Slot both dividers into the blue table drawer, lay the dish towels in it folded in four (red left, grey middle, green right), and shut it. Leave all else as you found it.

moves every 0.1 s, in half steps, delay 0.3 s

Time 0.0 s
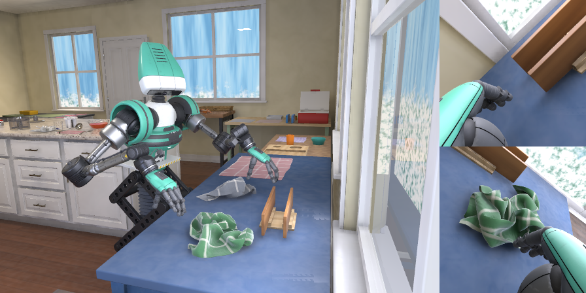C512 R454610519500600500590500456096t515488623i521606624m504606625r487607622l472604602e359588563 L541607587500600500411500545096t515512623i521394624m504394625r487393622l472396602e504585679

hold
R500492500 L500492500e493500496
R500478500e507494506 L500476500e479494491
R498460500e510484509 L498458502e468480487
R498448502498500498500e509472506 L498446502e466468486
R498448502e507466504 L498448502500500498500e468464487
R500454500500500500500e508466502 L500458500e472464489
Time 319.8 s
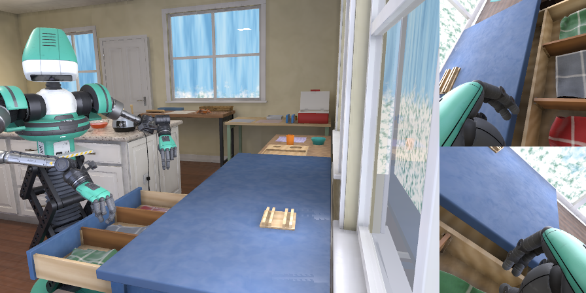C512 R401613510510599495594490468016t515531624i524563626m506562625r490540566l478539560e289554526 L434597616499600500469500595048t515485624i524422625m507422626r490460566l479461559e395563715

hold
R485500513500496498500t500504500i500494499m500496500
R469500530498494498500
R446502547499490496500t500504500i500494499m500496500
R433504561500488492500t500504500i500496500m500496500
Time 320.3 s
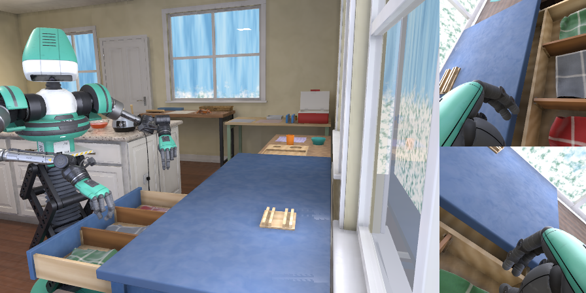C512 R400611511509600497594491468016t515531624i524563626m506562625r490540566l478539560e289553525 L434597616499600500469500595048t515485624i524422625m507422626r490460566l479461559e395563715

R425506569500486492500i500497500m500496500
R422506573498484491500t500503500i500497500m500496500e418482498
R420506574498484491500t500504500i500496500m500496500
R420506574500484492500i500496500m500496500
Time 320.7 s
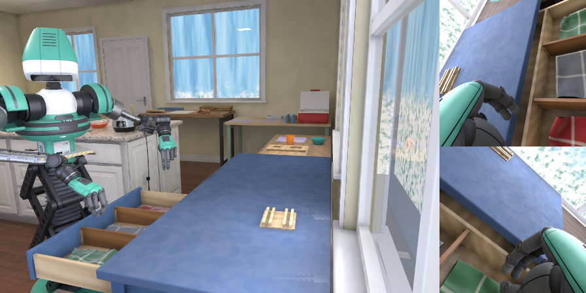C512 R390612520513599496596487475006t515536624i524556625m506558625r490540566l478539560e276553524 L434597616499600500469500595048t515485624i524422625m507422626r490460566l479461559e395563715

R422508574500484492500t500504500m500496500
R424510575500484492500t500501500i499500500m501500500
R429518578502486492500t500506498i499497499m500498499r500500499l501500499
R435524580502488492500t501513495i498493498m500494497r500500497l501500497
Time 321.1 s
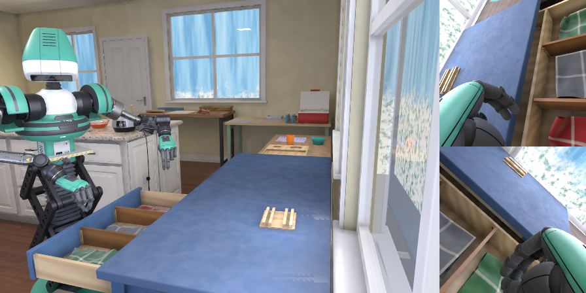C512 R373613535520598497597480486000t515540624i524552625m506553625r490540566l478539560e259549524 L434597616499600500469500595048t515485624i524422625m507422626r490460566l479461559e395563715

R438528582502488492500t502520492i498489496m499490495
R440530583500488492500t501512496i499493498m499495498r500500497l501500497
R441530581500488492500t500502499i500498499m500499500r500500497l501501497
R441534579499488494500t500501500r500500497
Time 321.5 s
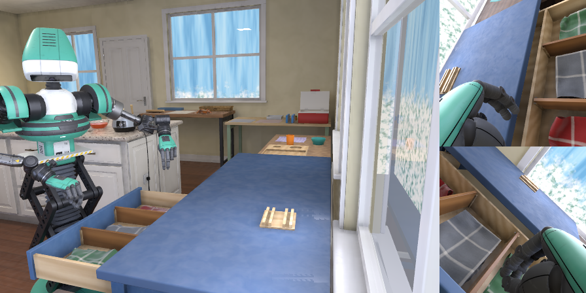C512 R358617551526596499596474496000t515542624i523551625m506551625r490540565l479539559e246547528 L434597616499600500469500595048t515485624i524422625m507422626r490460566l479461559e395563715

R447546572501490494500t500502499r500500497l500500498
R455560564501492494500r500501498l499501499
R469574546e499548520
R483578531l500500501
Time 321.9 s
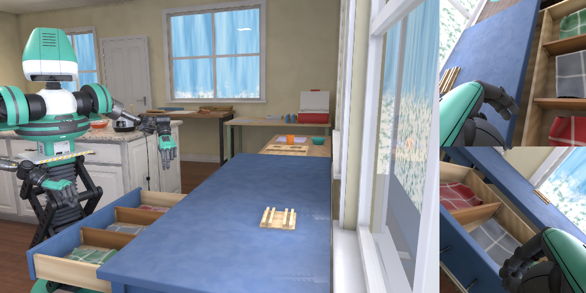C512 R345624569532595501595468504000t515542624i524550625m506550625r490540561l479540555e240547531 L434597616499600500469500595048t515485624i524422625m507422626r490460566l479461559e395563715

R495574515r499501501
R501568504
R502558500
R502546498
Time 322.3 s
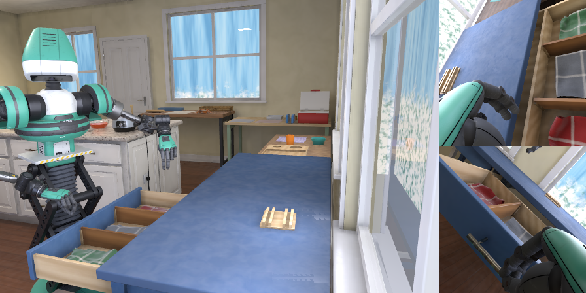C512 R338638579534594503594466507000t515542624i524550625m507550625r490541560l478541554e238557536 L434597616499600500469500595048t515485624i524422625m507422626r490460566l479461559e395563715

R500526498
hold
hold
hold
